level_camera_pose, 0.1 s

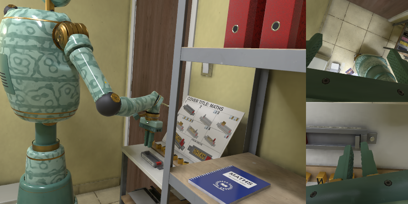R 8 416 1095, -6 99 -8, -69 2 72, 14. L -509 15 1669, 35 90 26, 63 -2 -78, 110. Base. Camera 481, 1 19 98, 100 -7 0
R502604524494599492431502572014 L373504667535590526563498422110 B500500500

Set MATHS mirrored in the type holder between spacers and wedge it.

R504601524491598484416501554014
